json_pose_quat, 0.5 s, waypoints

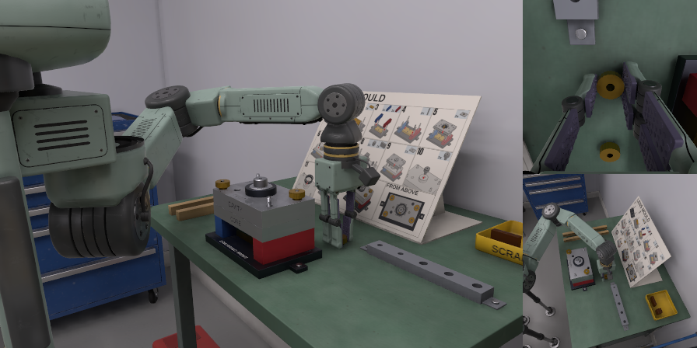R 639 -55 872, 0 0 -100, -100 5 0, 26. Base. Camera 76 -605 1188, 56 79 -24, 81 -58 -4
{"arm": {"position": [0.639, -0.055, 0.872], "rotation": [0.001, 0.687, -0.726, -0.002], "gripper": 0.026}, "base": [0.000, 0.000, 0.000]}

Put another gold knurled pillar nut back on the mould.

{"arm": {"position": [0.632, -0.056, 0.907], "rotation": [0.002, 0.760, -0.650, -0.002], "gripper": 0.017}}
